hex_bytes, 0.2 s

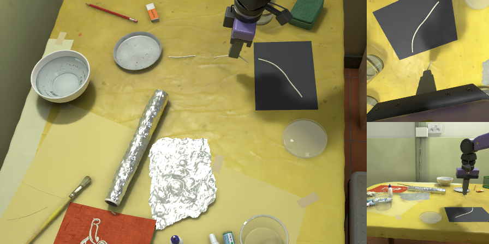R 24 977 779, -20 98 4, -16 1 -99, 0. Camera 1789, -9 85 51, 99 10 0

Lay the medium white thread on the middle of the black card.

A2480A7A0805806819FFF
